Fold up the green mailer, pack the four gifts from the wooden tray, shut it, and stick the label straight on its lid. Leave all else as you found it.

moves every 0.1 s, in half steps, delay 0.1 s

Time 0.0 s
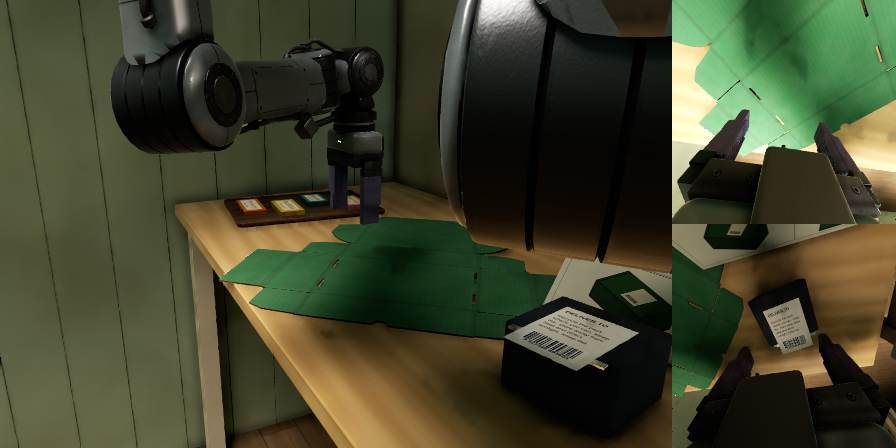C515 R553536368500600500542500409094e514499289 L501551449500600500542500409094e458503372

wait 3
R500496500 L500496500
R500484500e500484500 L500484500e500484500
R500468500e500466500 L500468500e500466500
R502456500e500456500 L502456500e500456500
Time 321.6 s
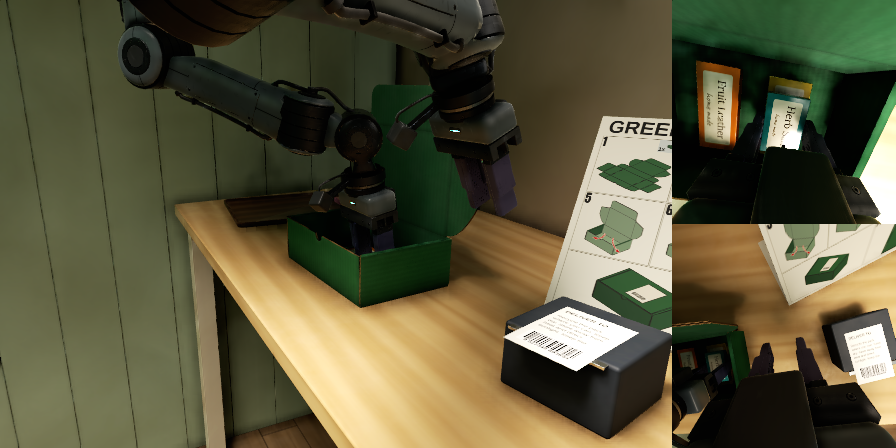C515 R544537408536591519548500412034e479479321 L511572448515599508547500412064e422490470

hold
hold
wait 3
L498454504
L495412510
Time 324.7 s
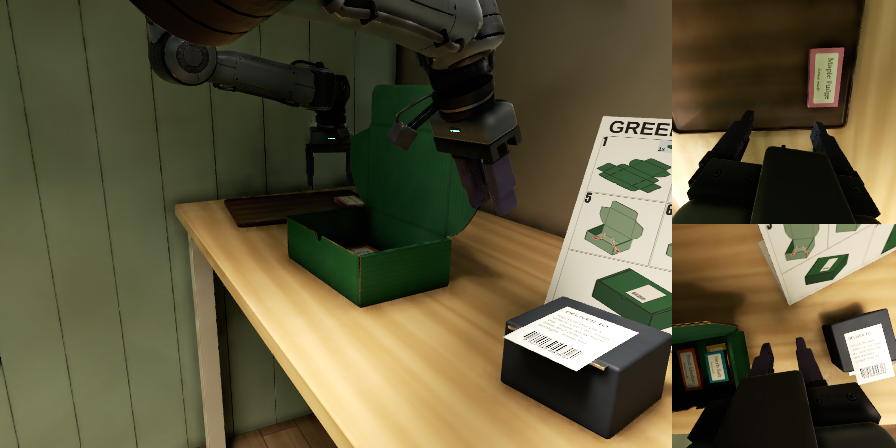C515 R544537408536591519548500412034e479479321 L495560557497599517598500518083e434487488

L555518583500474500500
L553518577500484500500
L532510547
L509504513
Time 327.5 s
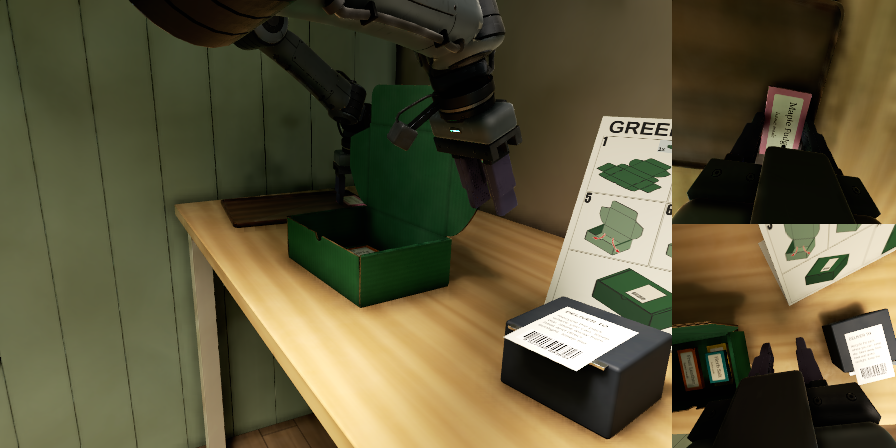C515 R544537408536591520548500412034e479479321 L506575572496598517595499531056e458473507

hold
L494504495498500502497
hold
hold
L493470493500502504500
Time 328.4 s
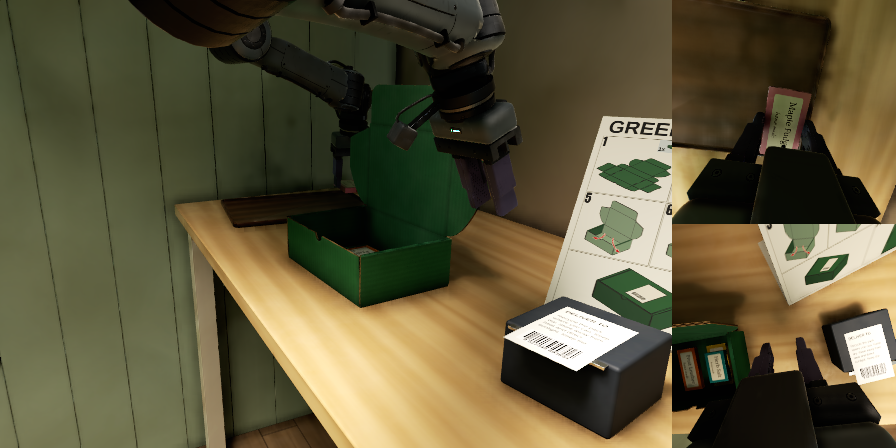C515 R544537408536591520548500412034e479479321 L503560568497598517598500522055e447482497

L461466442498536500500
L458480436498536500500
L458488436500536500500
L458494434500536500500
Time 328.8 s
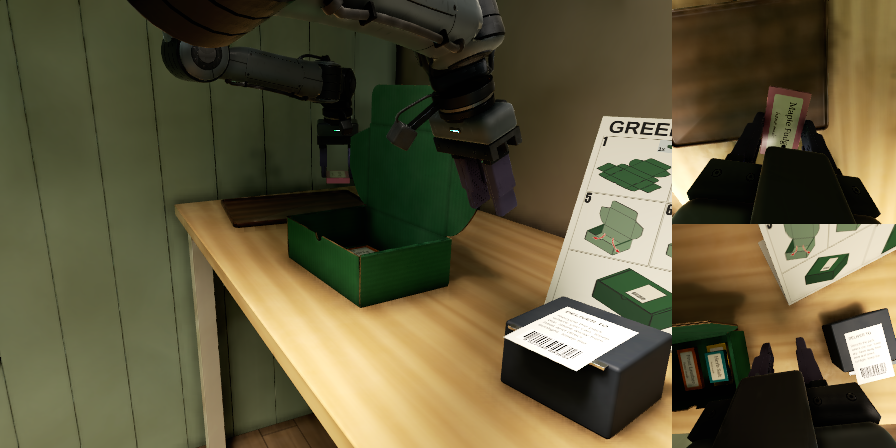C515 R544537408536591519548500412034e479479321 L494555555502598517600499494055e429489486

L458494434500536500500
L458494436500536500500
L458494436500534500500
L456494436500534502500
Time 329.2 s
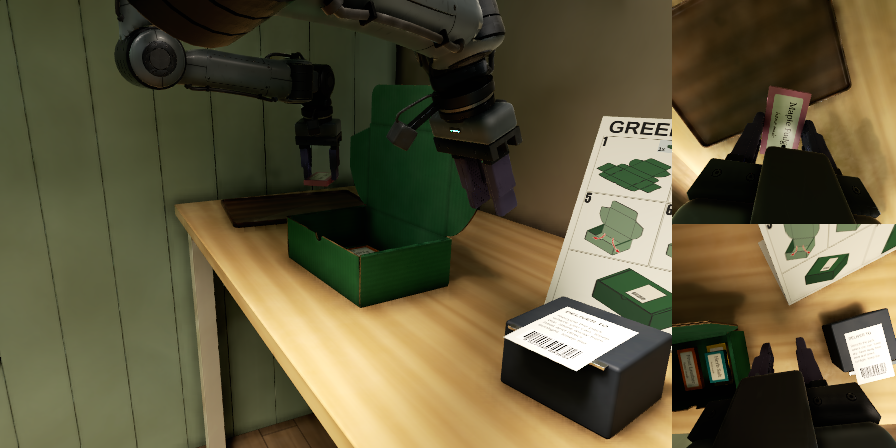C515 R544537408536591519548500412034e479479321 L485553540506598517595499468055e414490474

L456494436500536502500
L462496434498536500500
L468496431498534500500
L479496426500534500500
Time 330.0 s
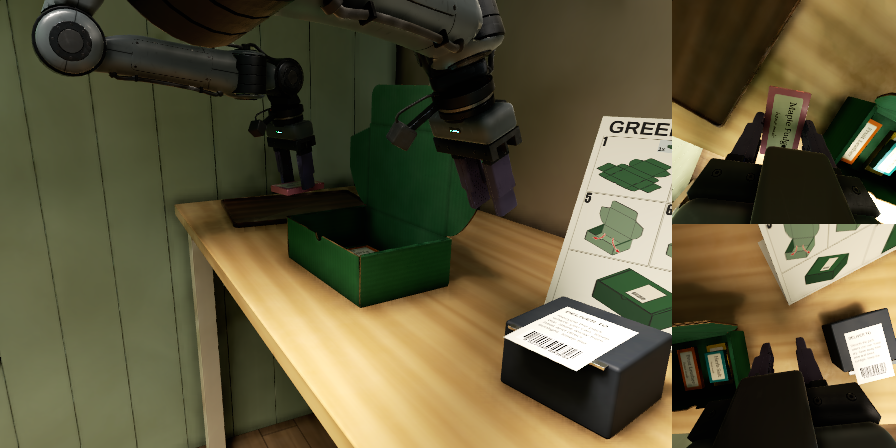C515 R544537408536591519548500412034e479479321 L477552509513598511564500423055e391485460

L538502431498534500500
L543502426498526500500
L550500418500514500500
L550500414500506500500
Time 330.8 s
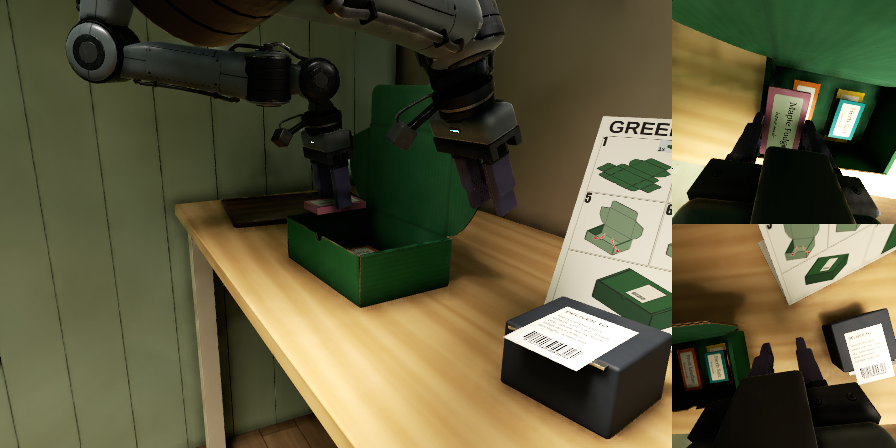C515 R544537408536591519548500412034e479479321 L497553472515598509547500412055e402488481

L517498471
hold
hold
L500506500
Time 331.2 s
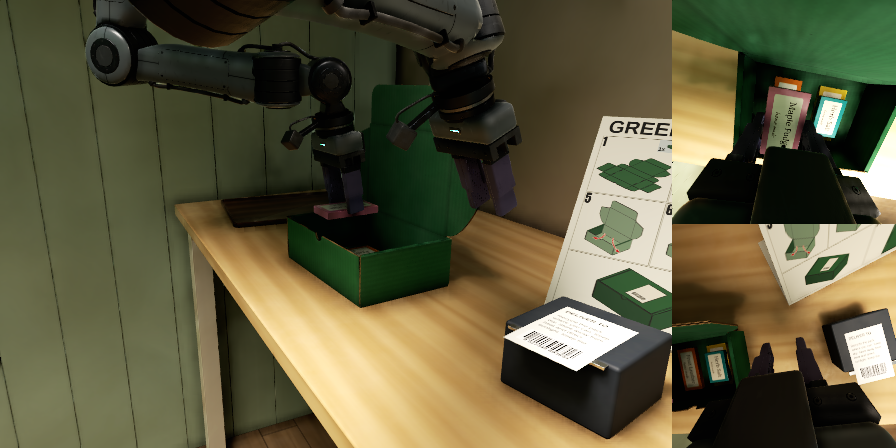C515 R544537408536591519548500412034e479479321 L499553469515598508547500412055e405489481

L500536500
L500568500
L498574498
L500564500e508500461
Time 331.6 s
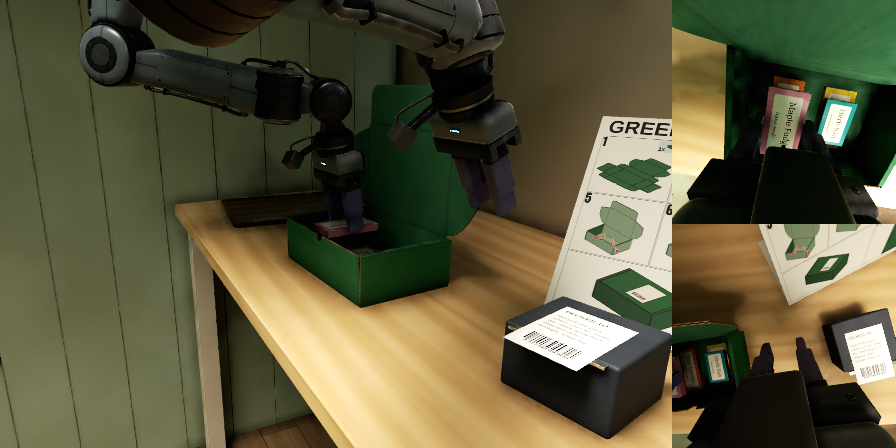C515 R544537408536591519548500412034e479479321 L500565468515599508547500412055e405489474

L500548502
L500532500500500500519
L500516500
hold
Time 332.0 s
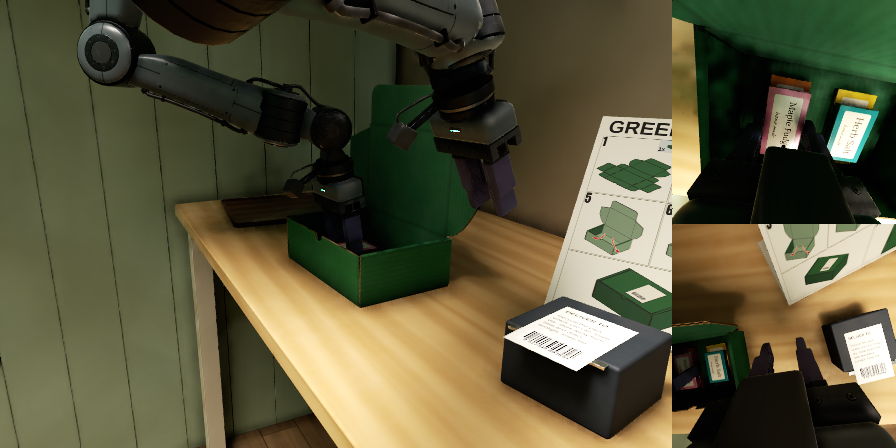C515 R544537408536591519548500412034e479479321 L500572468515599508547500412055e407489470

hold
hold
hold
hold
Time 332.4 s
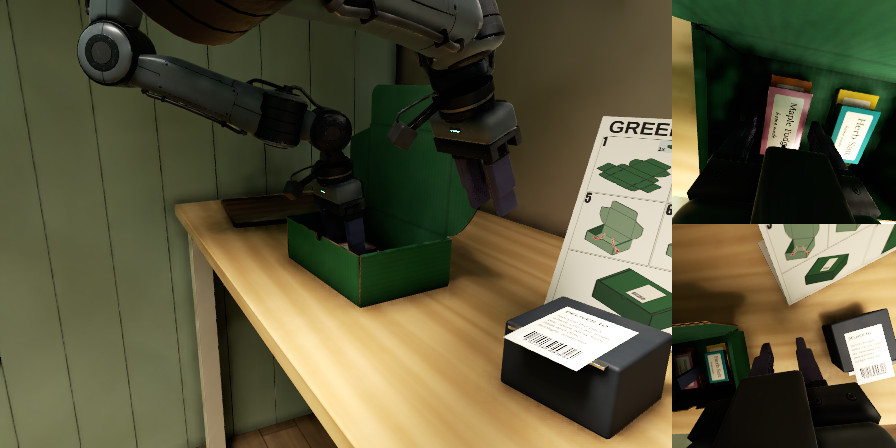C515 R544537408536591519548500412034e479479321 L500572469515599508547500412074e407489470

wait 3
L500460500
L500420502
L493408509
L484416517
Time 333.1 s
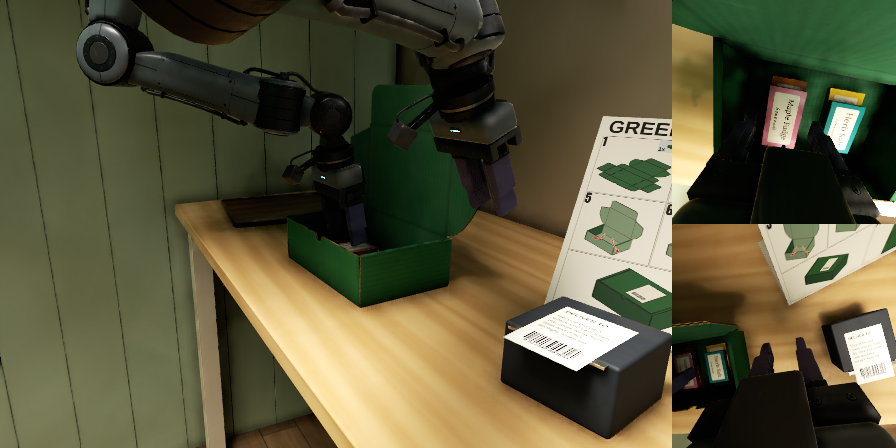C515 R544537408536591520548500412034e479479321 L499561469516598508547500412074e404489476

L467434533
L449454552
L438476563
L436490564
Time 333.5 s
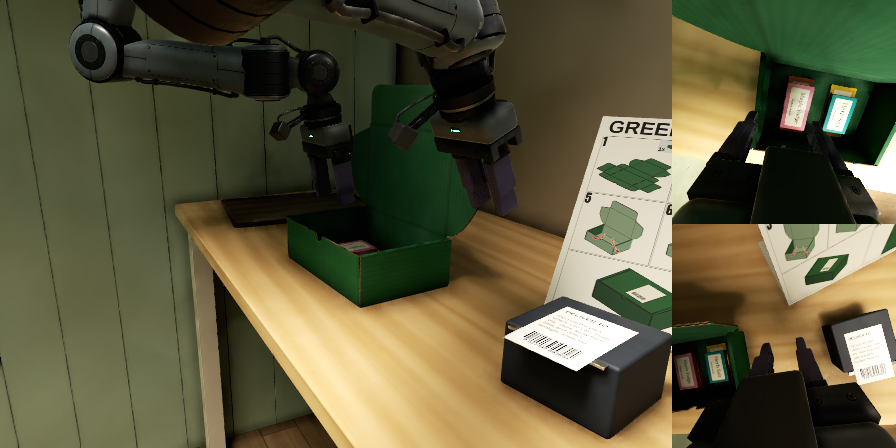C515 R544537408536591520548500412034e479479321 L491548478515598508547500412074e392486479

L438494565
L438496567
L438496567
L440496561
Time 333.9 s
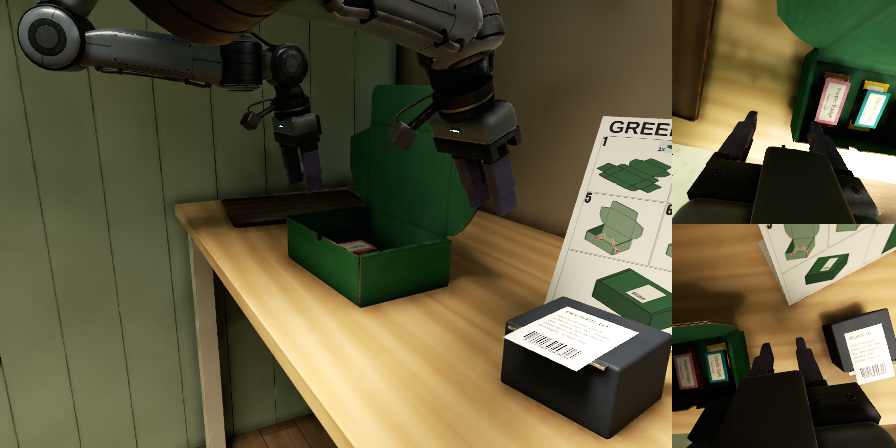C515 R544537408536591520548500412034e479479321 L477547492515599508547500412074e382481461

L462500539
L487502515
hold
hold
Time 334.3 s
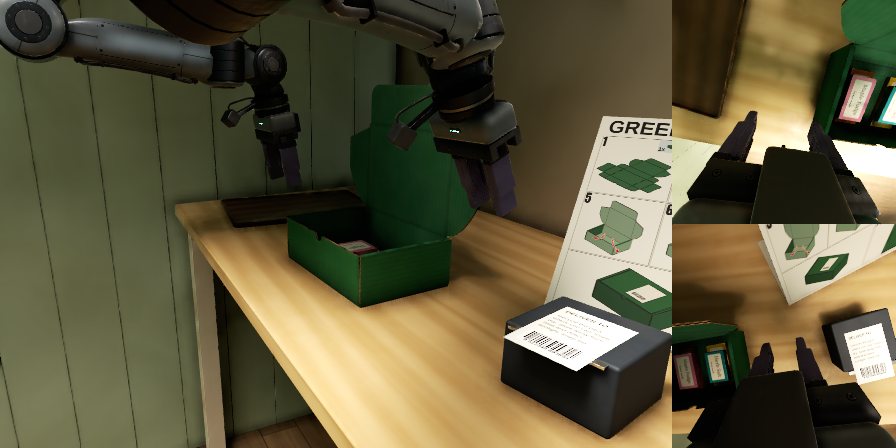C515 R544537408536591519548500412034e479479321 L470547499515599508547500412074e383480453

R500498500 L500498500
R500490500e500490500 L500488498e500490498
R500474500e500474500 L500474498e500474496
R500462500e500462500 L502464500e500462498
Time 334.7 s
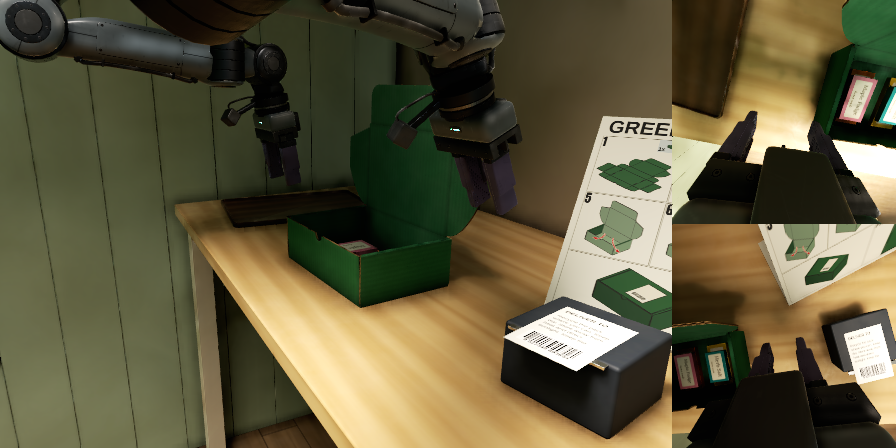C515 R544536408536591519548500412034e479477321 L470545499515599508547500412074e383477453

R500460500e500458500 L502462500e500458500
R500468500e502464498 L500468500e500464498
R500484500e502482498 L500484500e500482498
L500496500e498496500
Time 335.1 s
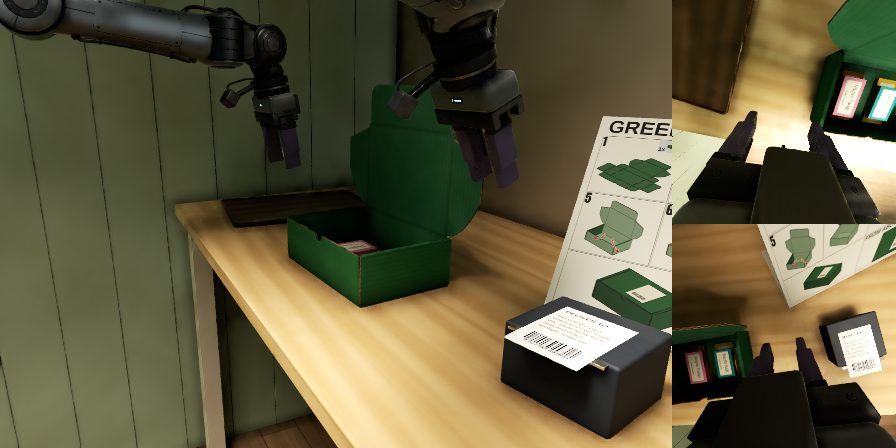C515 R544528408536591519548500412034e479469321 L470537499515598508547500412074e383470453

Le498500500
R500500500
hold
hold
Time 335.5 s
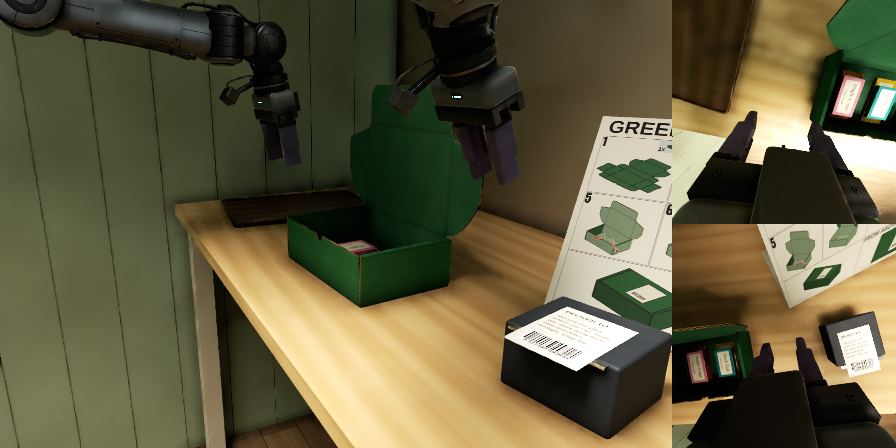C515 R544528408536591519548500412034e479469321 L470537499515599508547500412074e383470453

B493504502
B481510506
B468517509
B459522512
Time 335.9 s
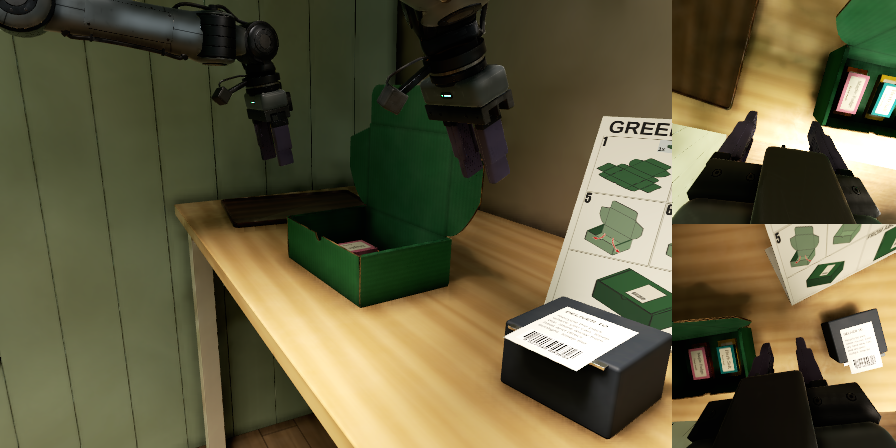C515 R536528410536591520549500413034e472469322 L461537500515599508549500413074e374470453

B458523512
B464520511
B476513507
hold
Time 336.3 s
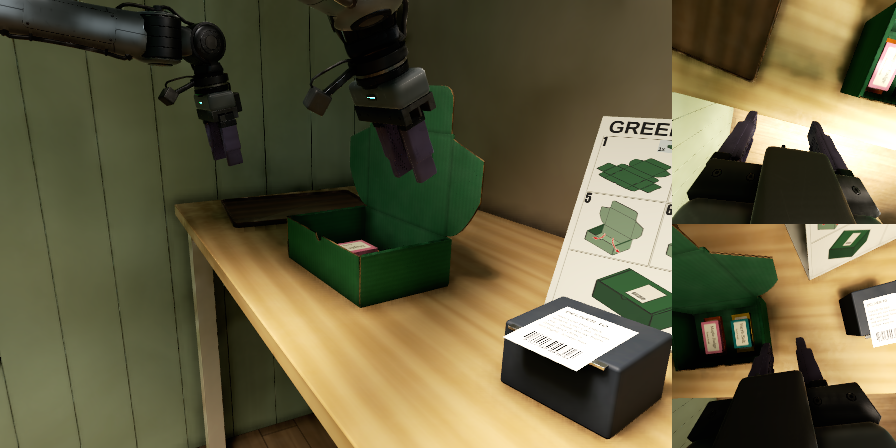C515 R517528414535591521552500415034e457469324 L439537502514599509551500414074e355470452

hold
hold
hold
hold
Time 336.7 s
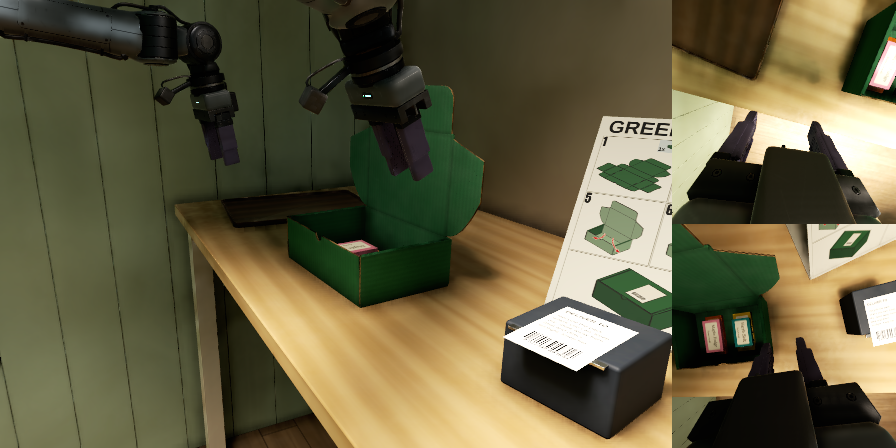C515 R518528414535591521552500415034e457469324 L440537502515599509551500414074e355470452

hold
hold
hold
R497500506500498500500
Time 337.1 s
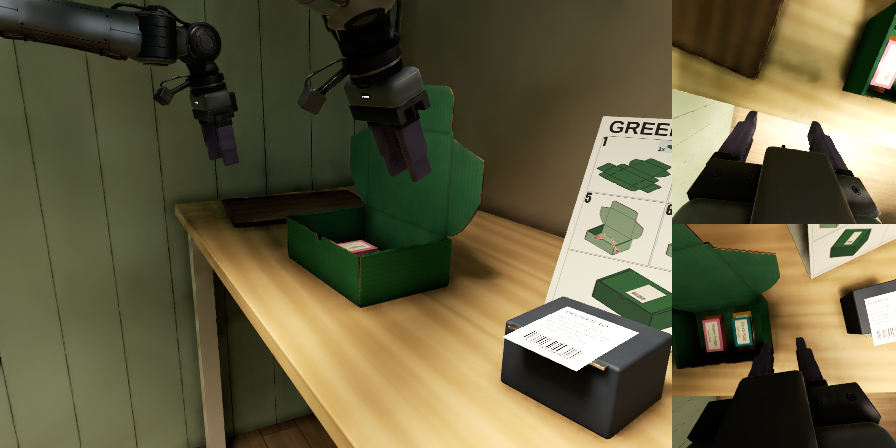C515 R518528414535591521552500415034e457469324 L440537502515599509551500414074e355470452

R497500512502494498500e496502504
R494498520504488498500e492504503
R491498527506484497500e489504505
R493496533507480495500e489506507
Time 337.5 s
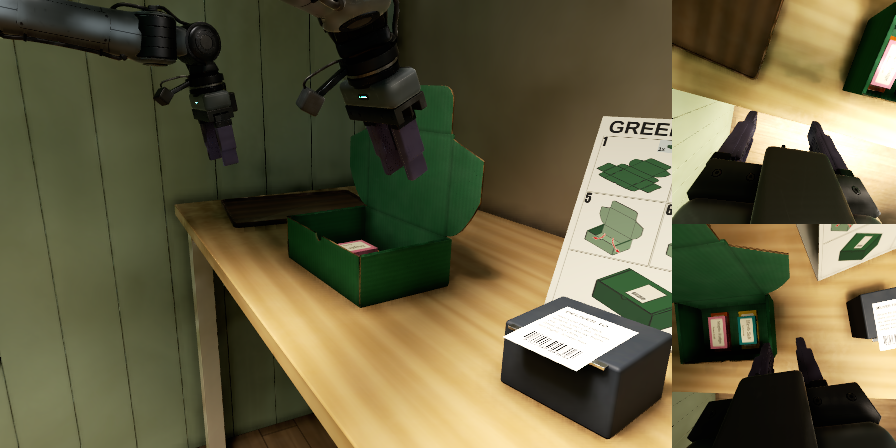C515 R517528418535590527559501419034e456470325 L440537502515599509551500414074e355470452

R490494539507478493500e487506509
R492492545509474489500e485506511
R491488549509472485500e481508512
R491484551510470483500e479508512
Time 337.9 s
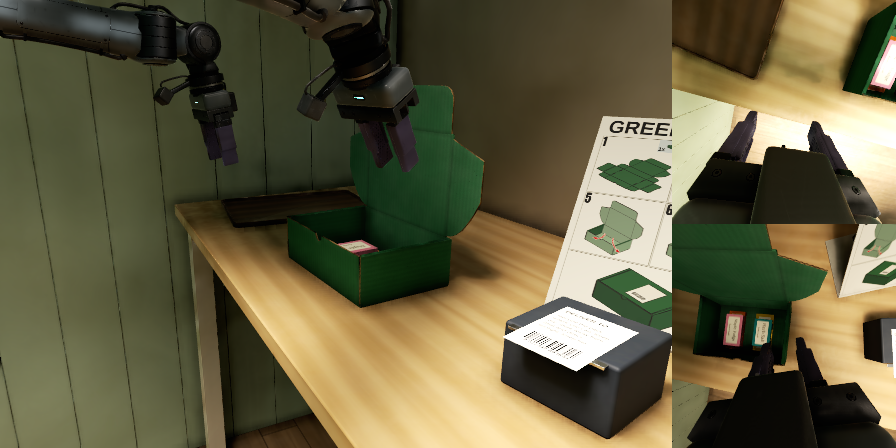C515 R515526428535585538573500432034e452472328 L440537502515599509551500414074e355470452

R493480554510468479500e479508514
R497478552511468473500e476508516
R497474552509470469500e474510518
R499470550507472465500e474508518
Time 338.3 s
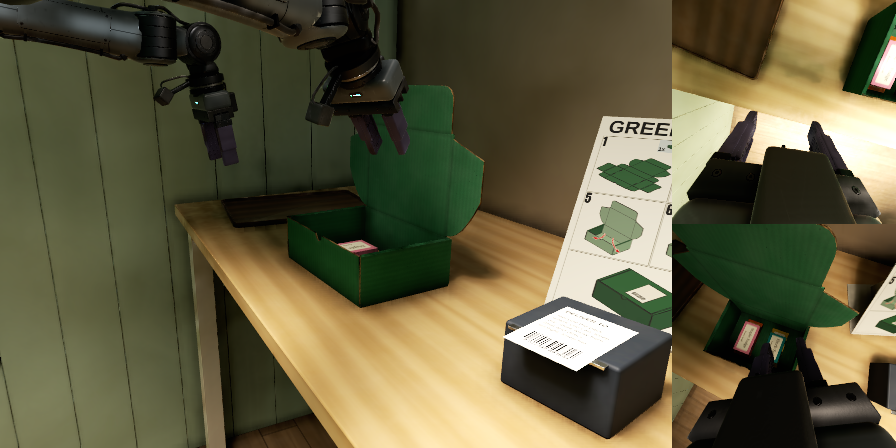C515 R514521440540575553586489451034e447474332 L440537502515599509551500414074e355470452

R504466547506472460500e472508520
R508464541502474456500e472506522
R509464535498478454500e472506522
R511462529496482451500e470506521
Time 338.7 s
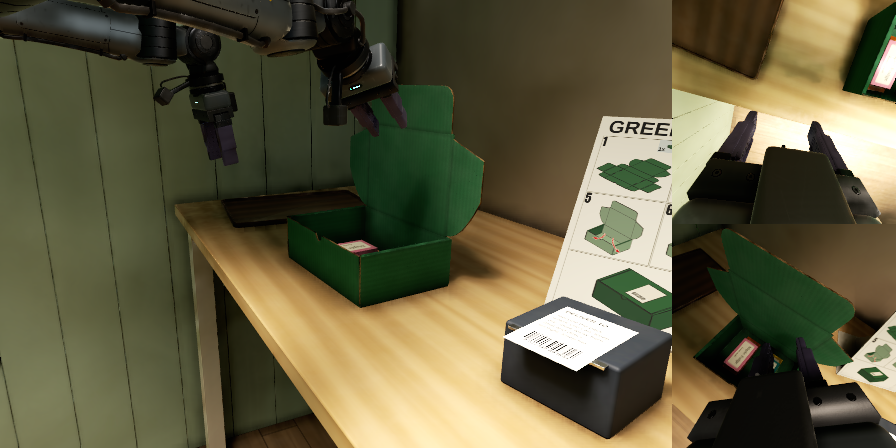C515 R515513449550559563586461468034e442475336 L440537502515599509551500414074e355470452

R512462521492486451500e470506521
R513462515488490451500e472504522
R513462509486494453500e472504522
R514464503484498454500e472502522
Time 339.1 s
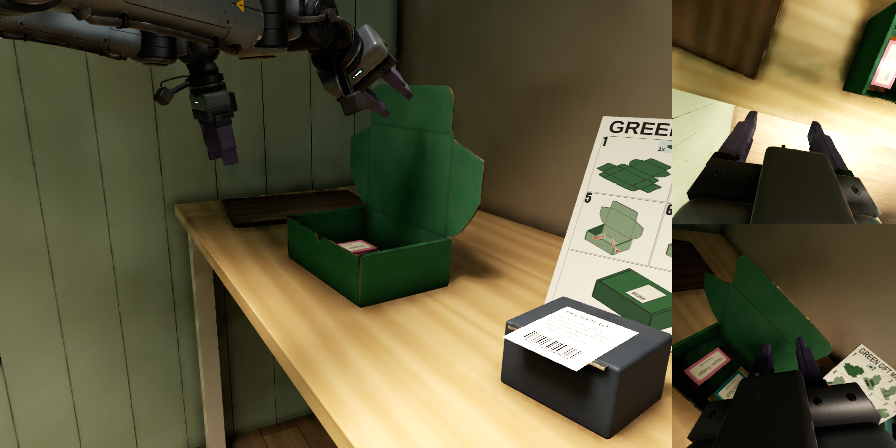C515 R518505452564543564568430479034e435476341 L440537502515599509551500414074e355470452

R512468499482500456500e474502522
R511470495480502458500e476500520
R509474491477504462500e478500518
R509476489477504466500e480500518
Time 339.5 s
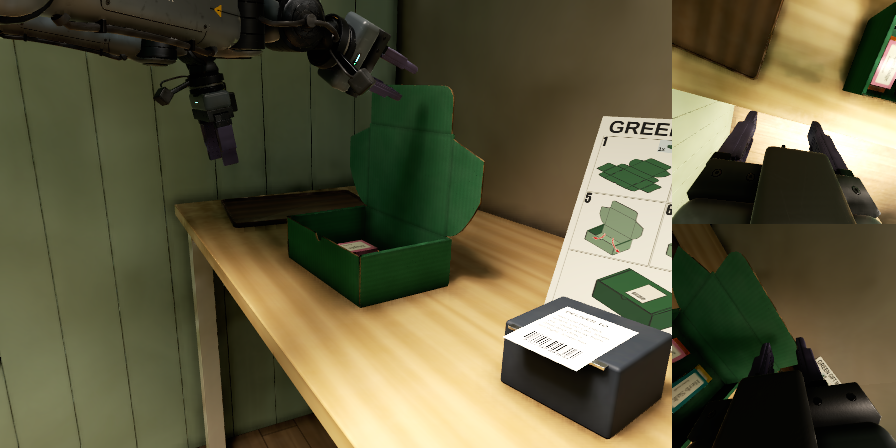C515 R521498451576530557543410491034e430476345 L440537502515599509551500414074e355470452

R507478489478506472500e482500516
R505480488480506476500e485500515
R503486488482506478500e487500511
R503490490486506483500e489500509
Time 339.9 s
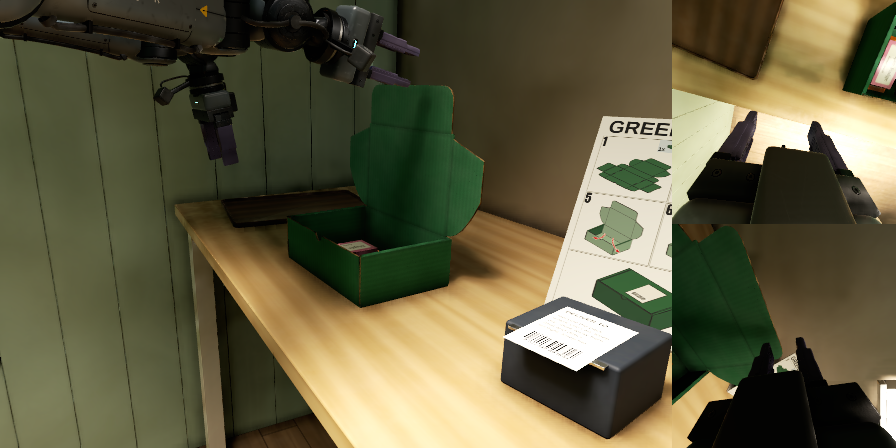C515 R522494449584523550524403505034e427477348 L440537502515599509551500414074e355470452

R503492492489504489500e491500507
R502494496493502493500
R500496498
hold
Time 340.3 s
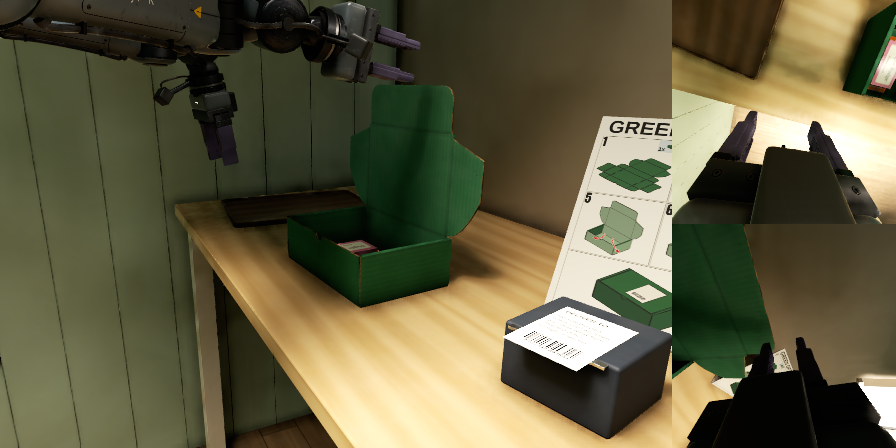C515 R522493448586521547519402510034e426477349 L440537502515599509551500414074e355470452

hold
R520506520500500498466 L538510483505502494463
R538512542 L577518469507502489500
R548512551 L593520468507502485500
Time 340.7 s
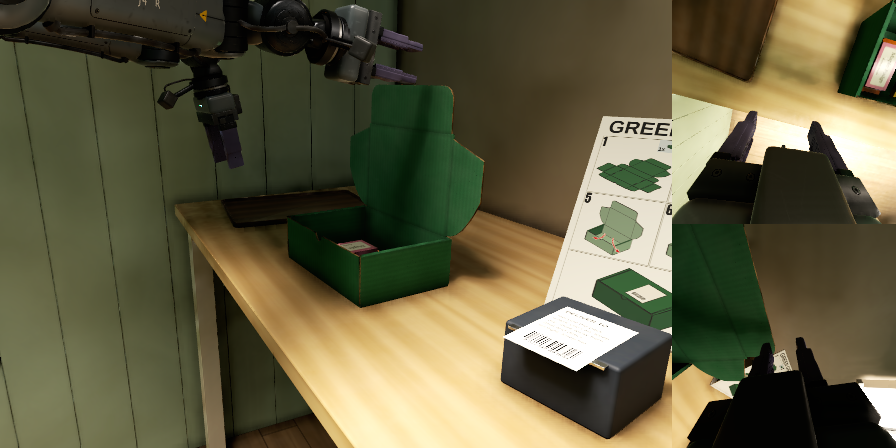C515 R526494452586520547518402510034e429478354 L448539498519598511551500414074e355472460

R542512546 L592520464507502485500
R524508526 L590522458507502485500
R507502509 L590520462509502485500
L590520460509504485500
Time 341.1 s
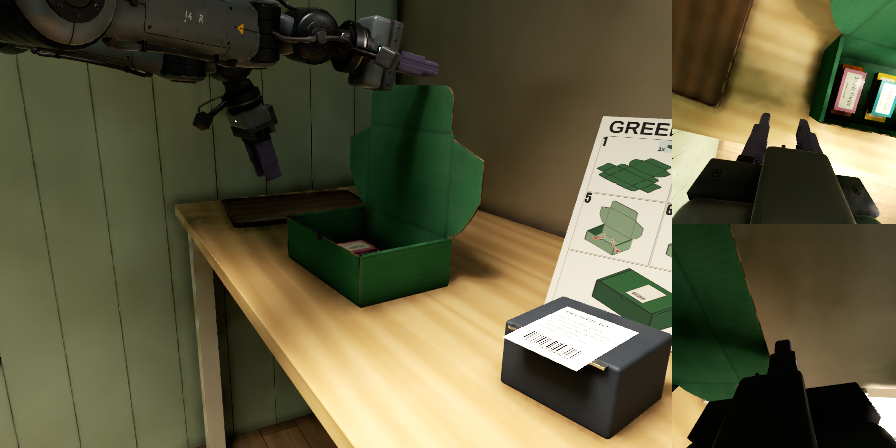C515 R532495458586520547518402510000e434479361 L468544490530594517549500413037e365477468

L588524462507504485500
R500500500 L575540469507502487500
L556552475507502487500
L529536487
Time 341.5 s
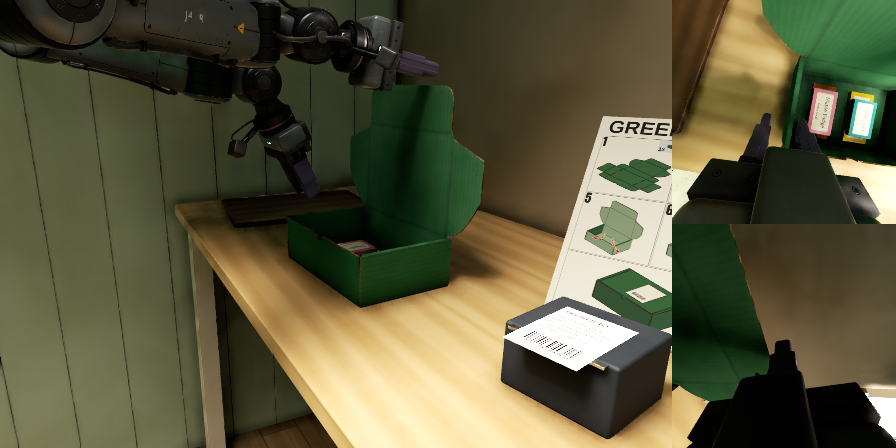C515 R532495458586520547518402510000e434479361 L485552483540589522548500412037e378479466

hold
L500502502500500498500
L498500500
hold
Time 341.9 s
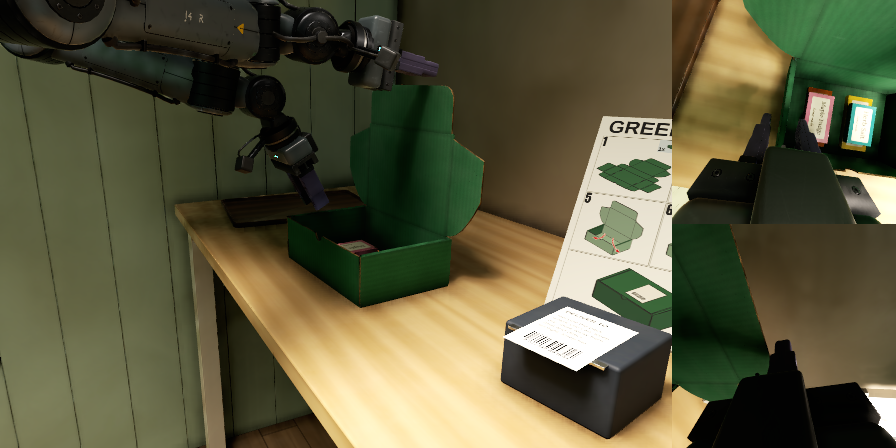C515 R532495458586520547518402510000e434479361 L486554482542588522548500412037e378479466

L500506500
L500538500
L500564500
L500546498
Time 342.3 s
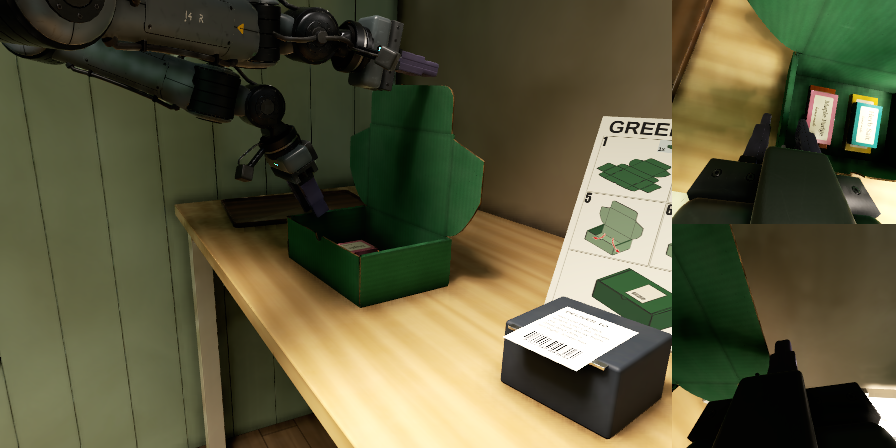C515 R532496458586520547518402510000e434479361 L486562482541588522548500412037e381480465

L500514498
hold
L498500500500500500464
L500500500
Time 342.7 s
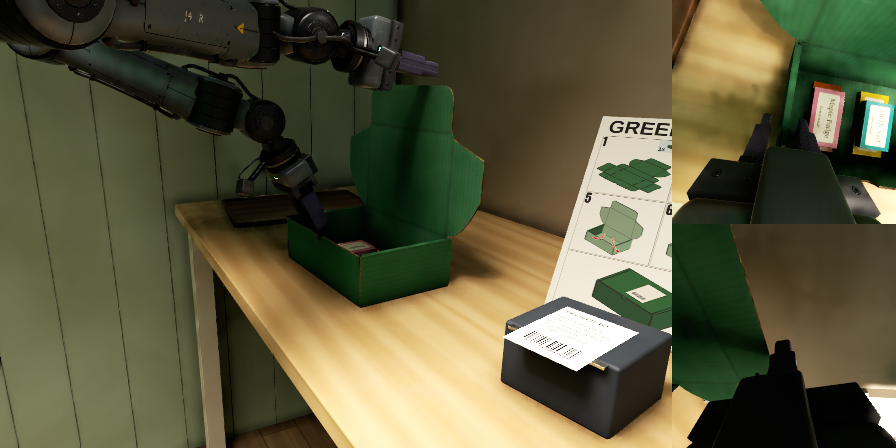C515 R532495458586520547518402510000e434479361 L486563482542588522548500412037e381480465

hold
hold
hold
hold
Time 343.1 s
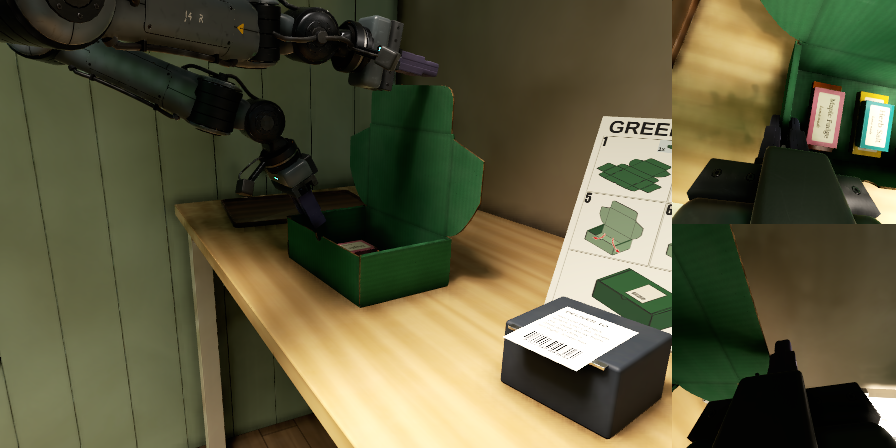C515 R532495458586520547518402510000e434479361 L486563482542588522548500412013e381480465

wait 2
R502502500
R510508503
R517512508
R514510505 L500502500
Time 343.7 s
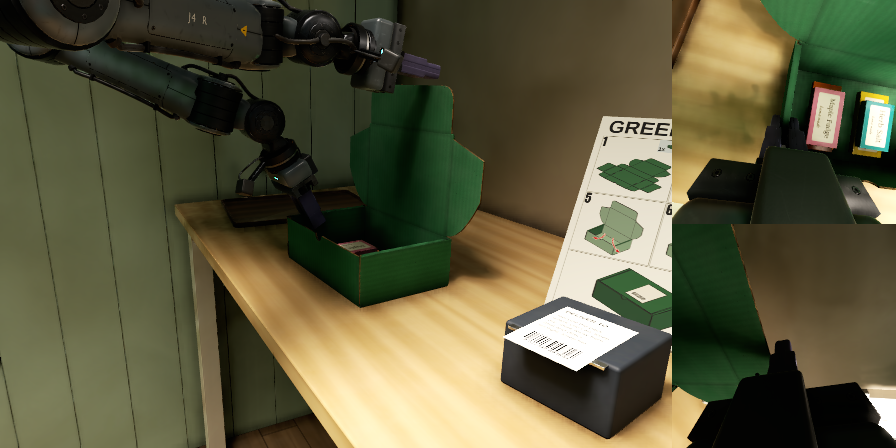C515 R534497459586520547518402510000e436480362 L486563482542588522548500412012e381480465

L500504500
R496506498
R490508495
R487510493
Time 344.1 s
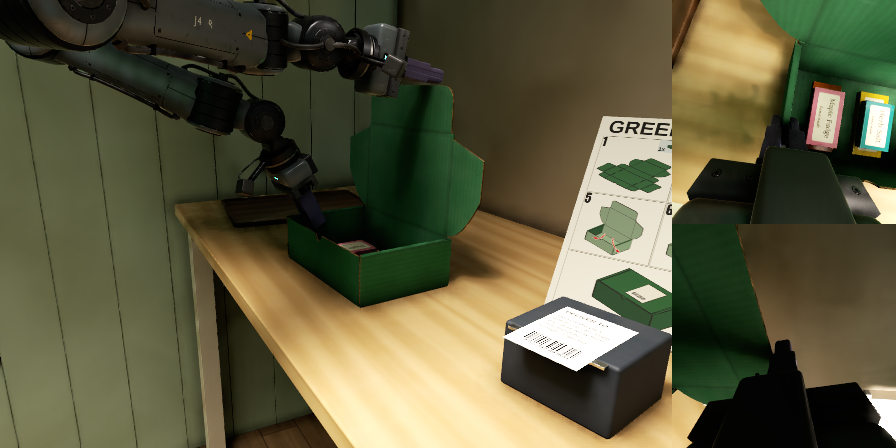C515 R534499459586520547518402510000e436480362 L486563482542588522548500412012e381480465

R485510491
R471512485
R458518476
R452528474
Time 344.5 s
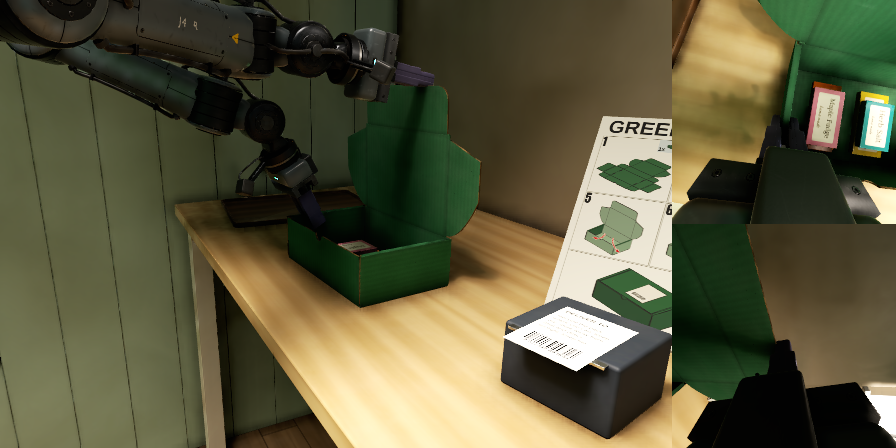C515 R528500456586519547517402509000e431479358 L486563482542588522548500412012e381480465

R452540474498500504500
R456554476495500508500
R460568478493500511500
R469572483493500511500
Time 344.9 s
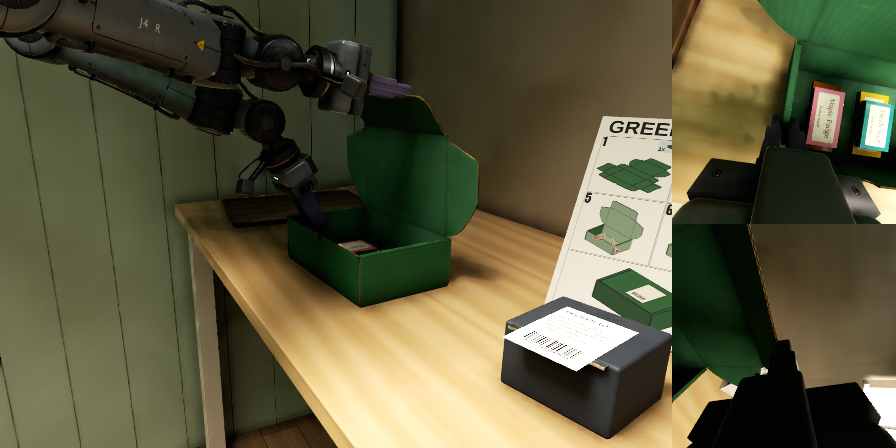C515 R519508451586522546519402511000e426477353 L486563482542588522548500412012e381480465

R481562490495500512500
R492562495495500512500
R500560500493500509500
R504538502495500508500
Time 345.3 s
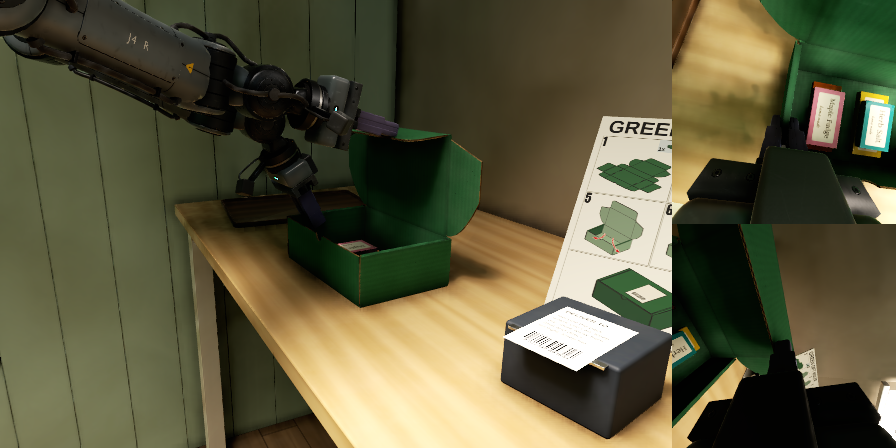C515 R517520449584529545525404514000e426477354 L486563482542588522548500412012e381480465

R502510500 L500504500500500500522
R498478498502500498500
R496452498505500492500
R506440503505500490500
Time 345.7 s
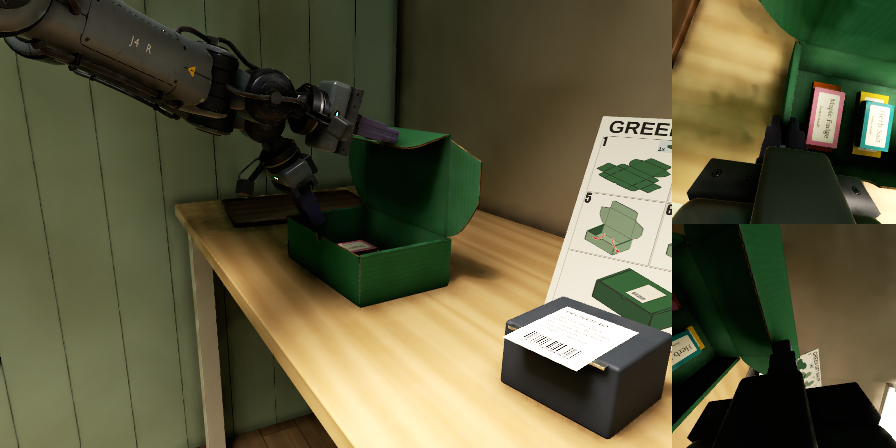C515 R516517449585527546524404513000e425477353 L486563482542588522548500412012e381480465

R512442501503500492500 L498498500
R501460470502500496500 L486466497500502498500
R486482434504500502500 L470434493501506494500
R486500428511500513500 L466432499503512484500
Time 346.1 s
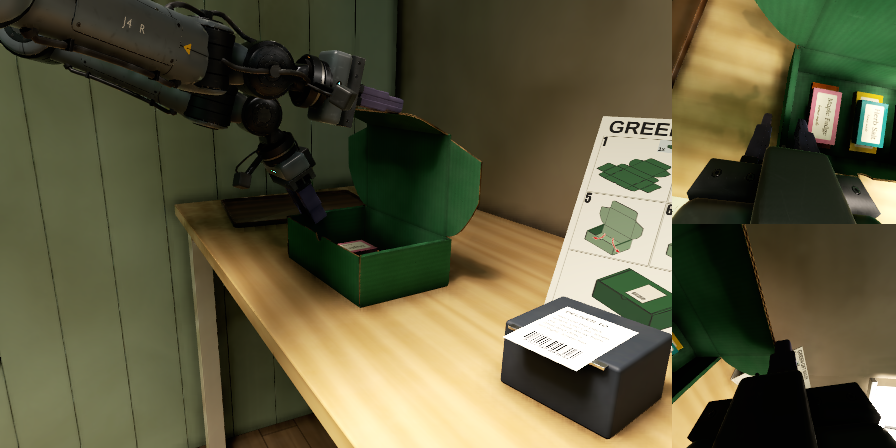C515 R516508443585524546522403510000e424475345 L483556482544587522546499411034e375479465

R499508446520498520500 L474444516504518476526
R508514459524498524500 L482456539507522472500
R508516457524498526540e502480452 L484464547507522472500
R506516456524498526540e505480450 L486472549505522472500
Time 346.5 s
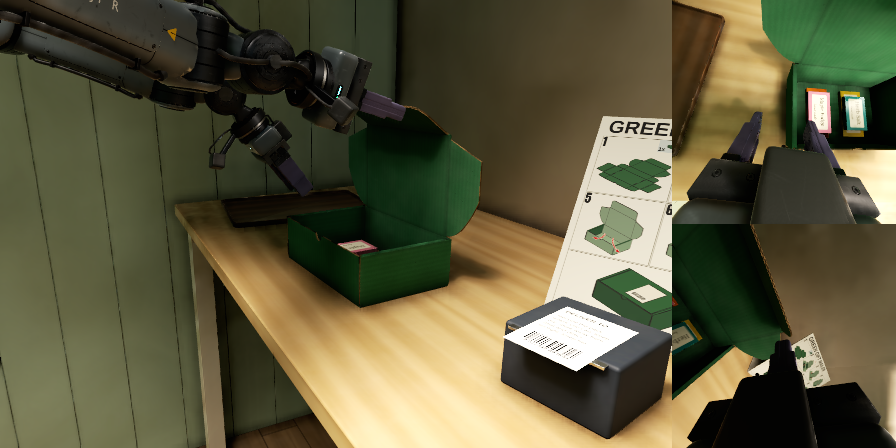C515 R517511432580531552539408495000e424471333 L478546488562576517531496405060e358475473

R508516457524498526540 L489478553503522470500
R510516457524498526540 L499476554505522470500
R508516457522498526540 L513474551505522472500
R508516455522498528534 L535474539505522472500
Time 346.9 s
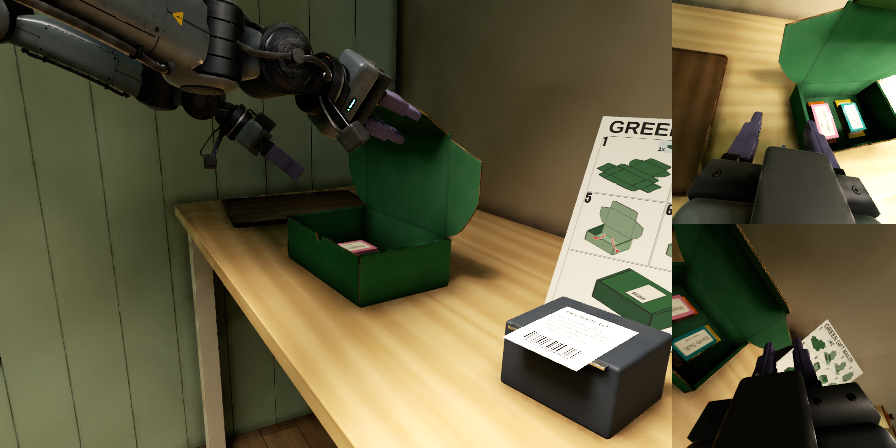C515 R518514422572536559556420481041e427466321 L478540499579560507514494401060e352471486

R512516459524498526500 L550474527505522472500
R517520463524498526500 L561476512505522472500
R523526472524498528500 L564480504505522472500
R529528487524498526500 L564480500505520472500
